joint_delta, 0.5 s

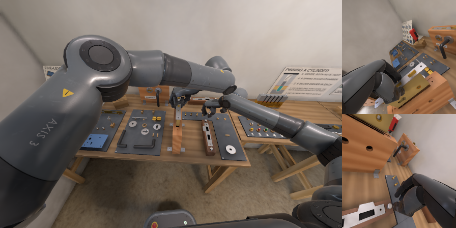R joints 37 69 -45 101 77 -47 -3, 620 -274 94, 0 0 -100, 80 60 0, 11, tips 17 33 124, 25 61 124, 6 61 125, -13 40 67. L joints 117 7 -100 68 108 -111 155, 542 -74 256, -1 11 -99, -15 -98 -11, 8, tips 17 -35 122, 25 -60 124, 6 -60 124, -13 -42 57. Torso joints 705. Base. Camera 132 -6 613, 70 -5 -71, -7 -100 0

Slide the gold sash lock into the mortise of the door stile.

R499501500501500500500501t500500500i500500500m500500500r500500499 L517488472489531516479492t507460476i498524489m500523487r500500500 B500500500
